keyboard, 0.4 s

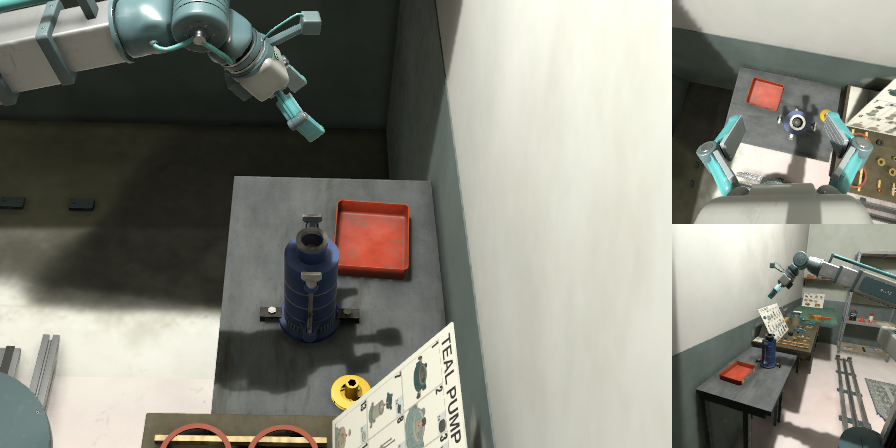R -4 859 1009, 60 79 15, 25 0 -97, 96. Base. Camera 1252, 3 73 68, 100 -4 0

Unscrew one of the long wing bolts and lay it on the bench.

> d1 f22 w2 k1 j4 x41
